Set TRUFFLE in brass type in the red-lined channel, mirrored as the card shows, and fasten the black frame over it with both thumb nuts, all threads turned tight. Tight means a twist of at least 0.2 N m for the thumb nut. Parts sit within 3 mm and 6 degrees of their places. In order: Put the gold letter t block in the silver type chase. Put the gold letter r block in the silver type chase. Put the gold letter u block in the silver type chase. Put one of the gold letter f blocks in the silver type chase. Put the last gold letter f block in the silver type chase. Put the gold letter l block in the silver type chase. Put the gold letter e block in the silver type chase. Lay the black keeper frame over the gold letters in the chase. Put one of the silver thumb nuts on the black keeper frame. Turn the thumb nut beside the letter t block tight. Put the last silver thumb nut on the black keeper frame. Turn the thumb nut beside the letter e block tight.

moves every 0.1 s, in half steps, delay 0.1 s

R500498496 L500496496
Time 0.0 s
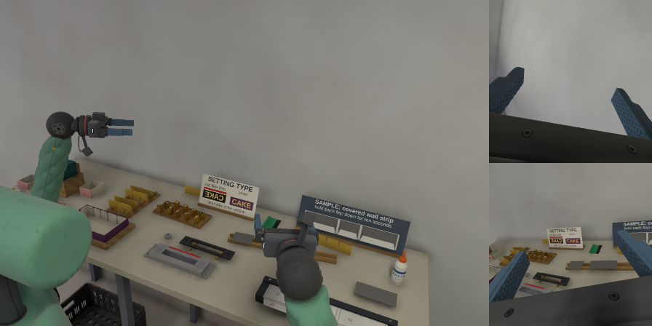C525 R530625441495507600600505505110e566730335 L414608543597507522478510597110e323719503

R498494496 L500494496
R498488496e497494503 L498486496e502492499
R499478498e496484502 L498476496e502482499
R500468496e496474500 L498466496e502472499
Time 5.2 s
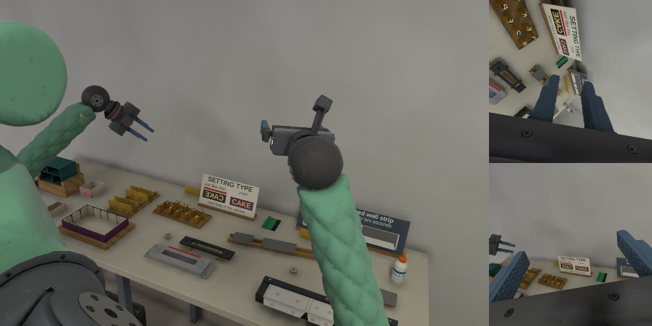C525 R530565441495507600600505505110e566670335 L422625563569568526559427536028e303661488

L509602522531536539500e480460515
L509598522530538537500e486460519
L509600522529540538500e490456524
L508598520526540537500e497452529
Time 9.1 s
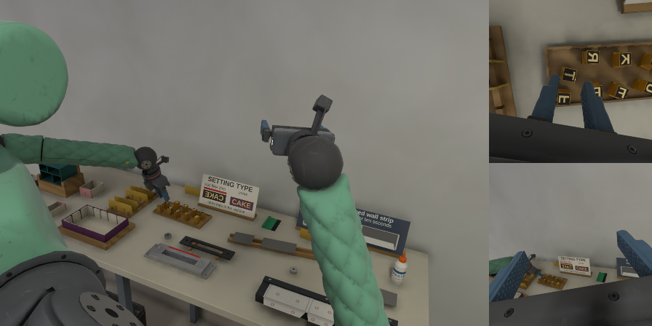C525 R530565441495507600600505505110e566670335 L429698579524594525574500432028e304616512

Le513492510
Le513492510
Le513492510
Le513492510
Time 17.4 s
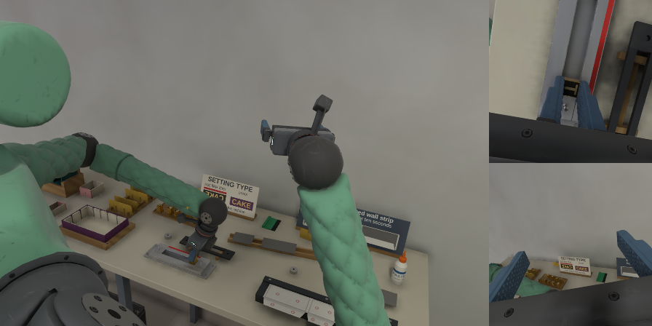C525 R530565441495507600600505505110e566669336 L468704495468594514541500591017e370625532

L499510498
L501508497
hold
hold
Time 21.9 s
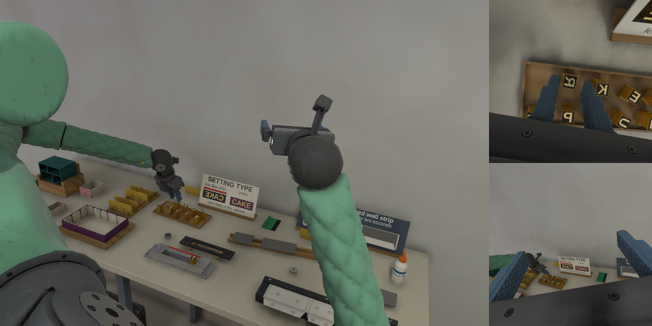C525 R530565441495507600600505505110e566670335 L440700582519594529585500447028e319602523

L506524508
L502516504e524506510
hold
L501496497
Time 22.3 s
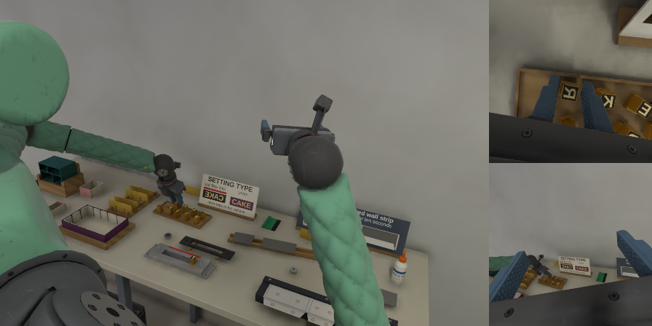C525 R530565441495507600600505505110e566670335 L441707584519594529585500447028e323604524

hold
L501496497500500500472
hold
hold
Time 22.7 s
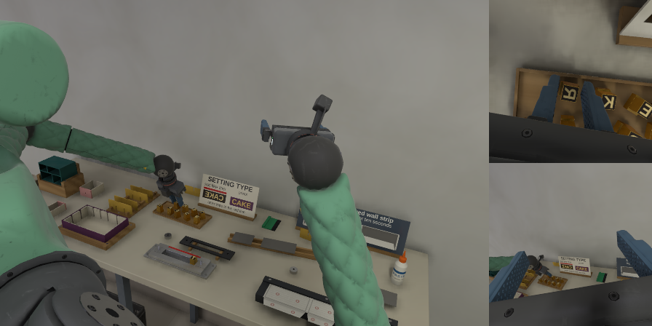C525 R530565441495507600600505505110e566670335 L441707584519594529585500447028e323604524

hold
hold
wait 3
L499484498
L500470496
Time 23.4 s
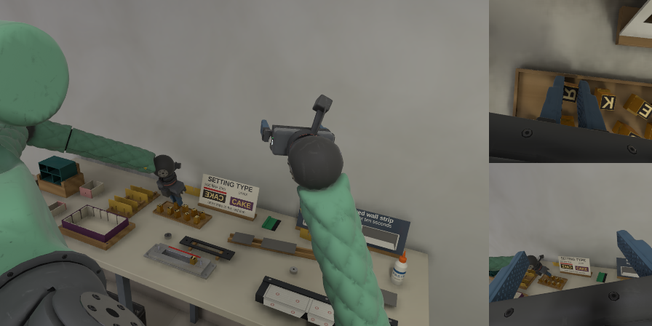C525 R530565441495507600600505505110e566670335 L441707584519594529585500447017e323604524

L502454490499496498500
L504448479498490496500
L511458454495476493500
L519478430494464492500
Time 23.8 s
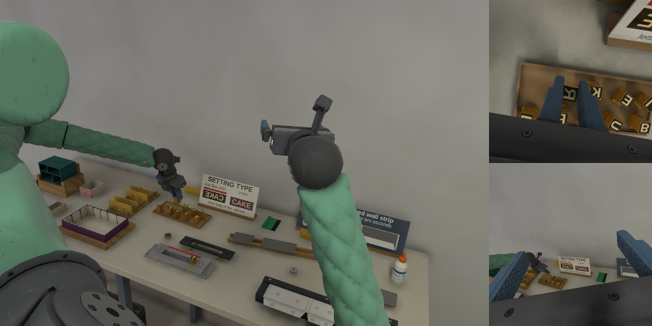C525 R530565441495507600600505505110e566670335 L442698581519594529588497452017e320602524

L521490420494458490500
L522494417492456490500
L522494417492456490500
L522492417491456489500
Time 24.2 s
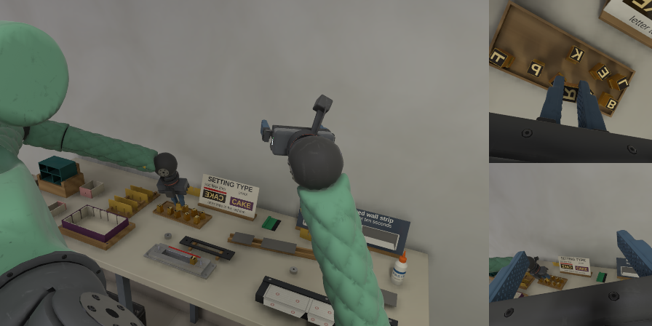C525 R530565441495507600600505505110e566670335 L447696565516594530598489482017e320603523

L521494415491456489500e524508510
L521496415489456489500
L522494417488456487500
L522496417488456487500
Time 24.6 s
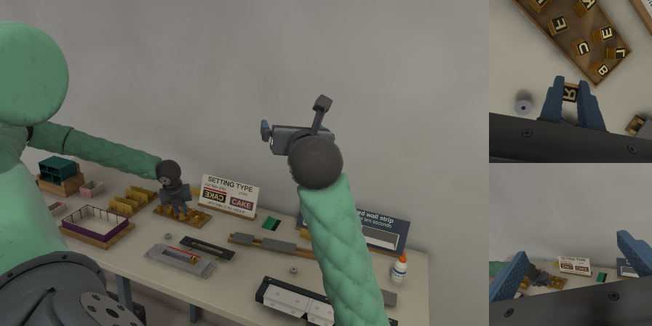C525 R530565441495507600600505505110e566670335 L452696547514595528597481516017e323604524

L520496416490456496500
L518496417489456505500
L516496418488454513500
L515498420489454520500e582522525
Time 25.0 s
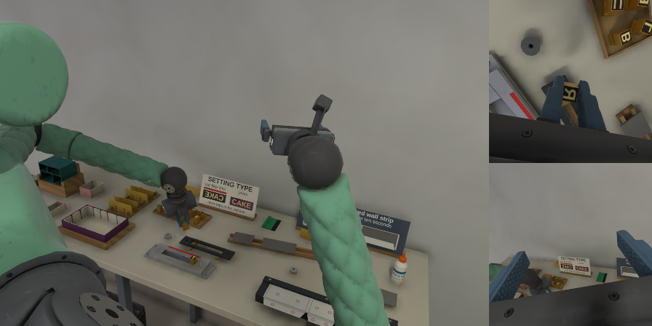C525 R530565441495507600600505505110e566670335 L456695530507597524586482548017e329608526

L514498419493454525500
L512496419495454526500
L512496424499456524500
L511496426502458521500
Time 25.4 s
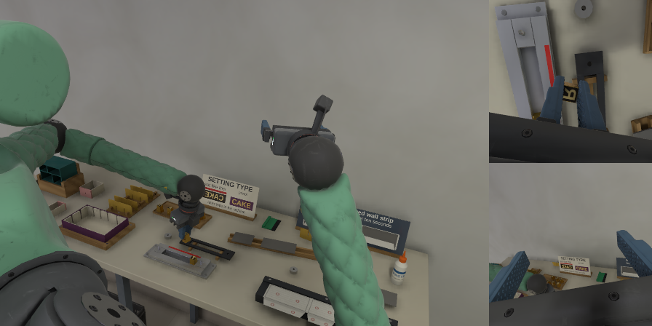C525 R530565441495507600600505505110e566670335 L458696513482597517566498575017e346613531

L511498437504464516500
L510500446506470508500
L508502462505480502500
L506502472503486501500
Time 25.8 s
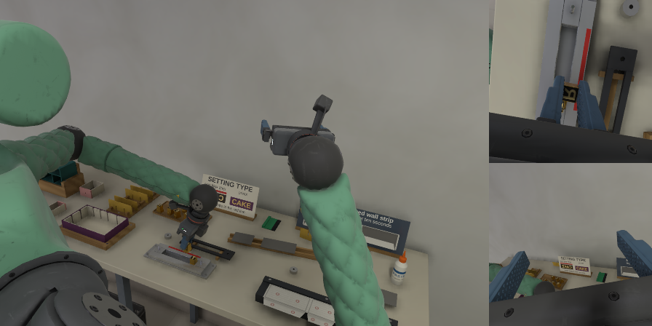C525 R530565441495507600600505505110e566669336 L461696500469594515545501589017e360619532

hold
hold
L501496497
hold
hold
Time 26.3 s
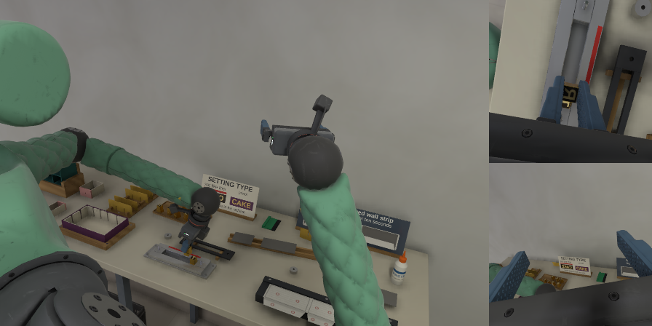C525 R530565441495507600600505505110e566669335 L462697498468594514541501591017e363621532

hold
L499502498502500499500
L501506497
L500512496e513502501
L500516496
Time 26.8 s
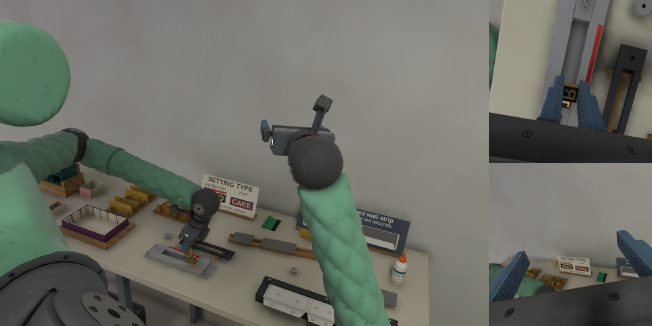C525 R530565441495507600600505505110e566669335 L462698498469594514541500591017e363621532

L501516497
L503514497
L503512497
L501512497
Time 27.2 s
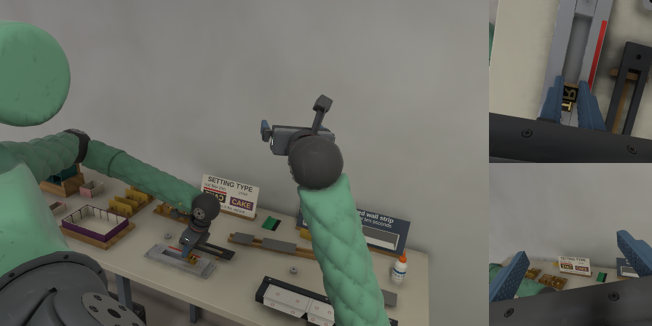C525 R530565441495507600600505505110e566669335 L462702498468594514541500591017e364622532

L499512498
L498510496
L500508496
L501506497
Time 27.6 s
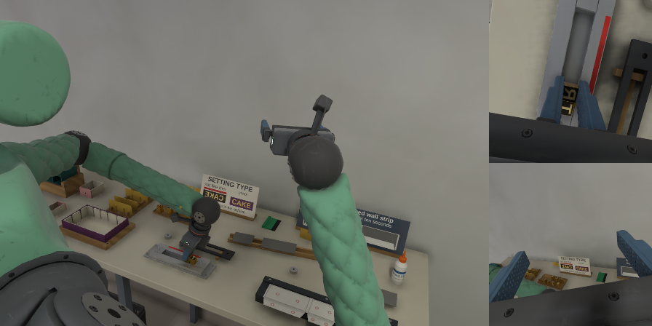C525 R530565441495507600600505505110e566669335 L462705498468594514541500591017e364623532

L501502497
hold
hold
L499496498
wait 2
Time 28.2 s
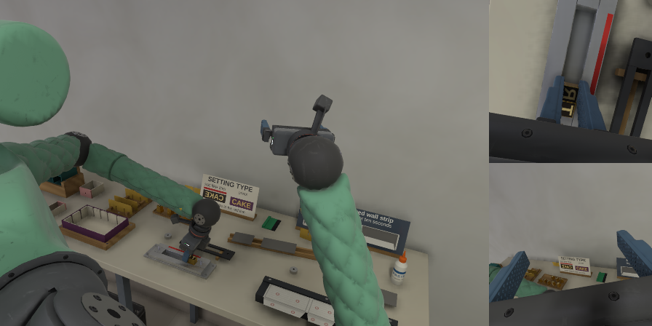C525 R530565441495507600600505505110e566669335 L462706498468594514541500591017e364624531

hold
L501496497500500500510
L501496497500500500508
hold
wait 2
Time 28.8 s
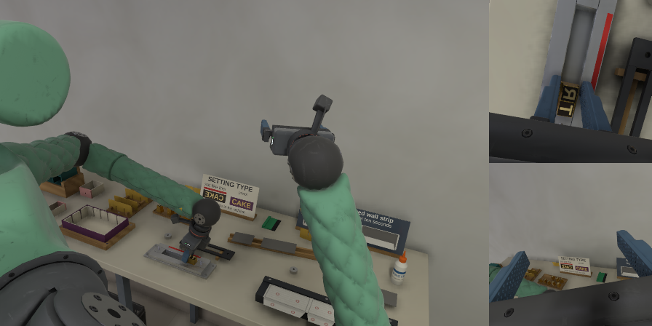C525 R530565441495507600600505505110e566669335 L462706498468594514541500591025e364624531

L498484496
L499468498502500499503
L498456512499512498500
L495450530493528499500
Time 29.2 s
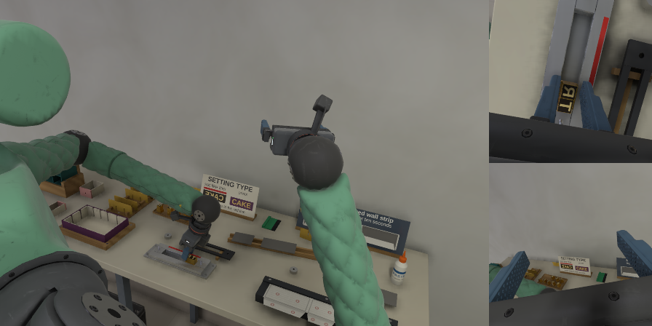C525 R530565441495507600600505505110e566669335 L462702498469594515542499591028e364623532

L491456547491544493500
L490466560492554486500
L492478564495558483500
L493482566498560479500
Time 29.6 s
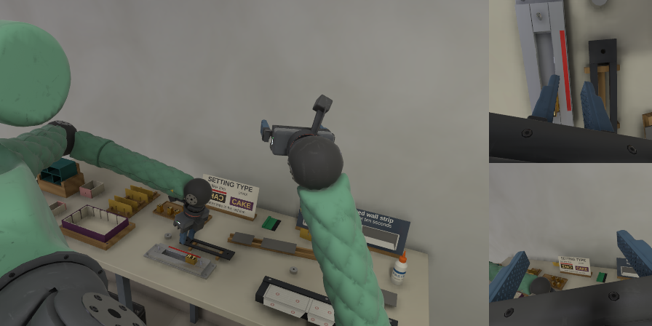C525 R530565441495507600600505505110e566669336 L461694510482597518570500571028e353615532

L494486565501562482500
L493488566505564485500
L493490566507562491500e452474489
L490492569507562497500
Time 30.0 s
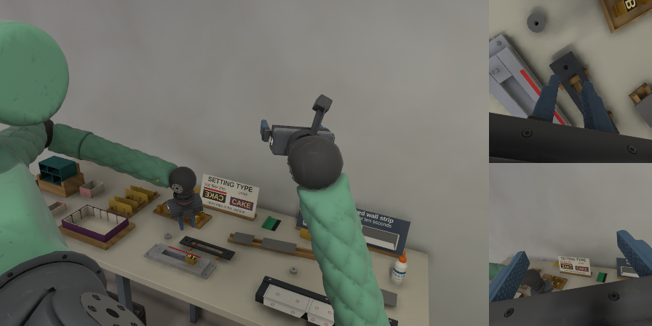C525 R530565441495507600600505505110e566669335 L459692525504597522595490531028e337609529

L489494567508562503500
L485496569509564505500
L487498568510564504500
L487500568510564502500
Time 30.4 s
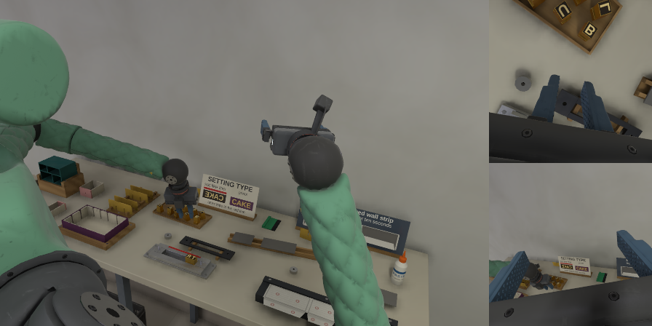C525 R530565441495507600600505505110e566670335 L457692540513596524598491484028e328604527

L488502565510562502500
L488506561512558504500
L490510554512550504500
L492514542510540502500
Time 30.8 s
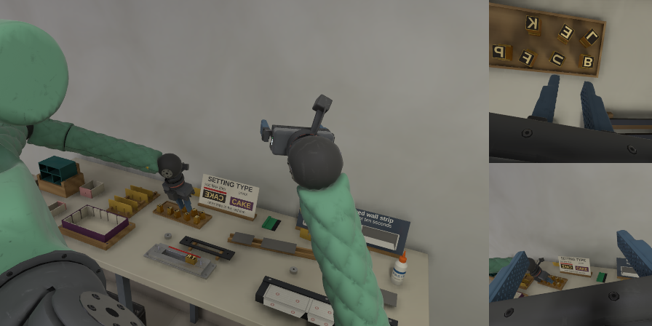C525 R530565441495507600600505505110e566669335 L454693555522595523581496442028e323602525

L495518530507530501500e513500505
L496518517504518500500
L499510507503510501500
L497504499
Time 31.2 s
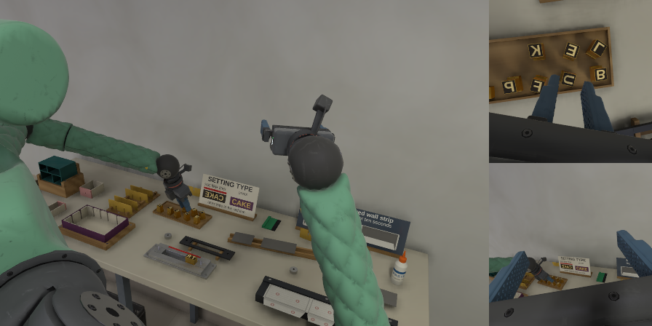C525 R530565441495507600600505505110e566670335 L453698561525594523569499427028e322602524

hold
hold
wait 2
L503506501
L506516504
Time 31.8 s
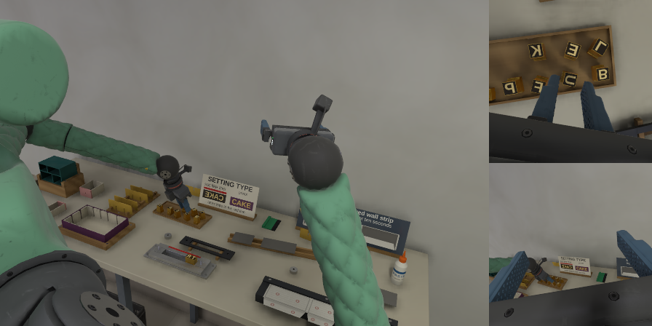C525 R530565441495507600600505505110e566670335 L453698561525594523568500427028e322602524

L509526505500502500500
L509530505
L508526503
L505516502
